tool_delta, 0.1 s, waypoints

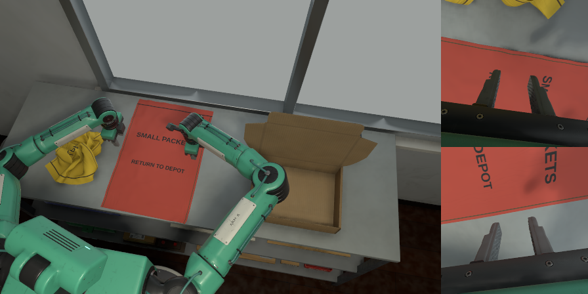R -101 1345 664, -1 100 1, 19 -1 98, 40. L -414 1349 725, 0 100 -1, 20 1 98, 40. Base. Camera 1457, 0 89 45, 100 0 0

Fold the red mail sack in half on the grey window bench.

R501510501499500498500 L501508501499500501500 B500500500
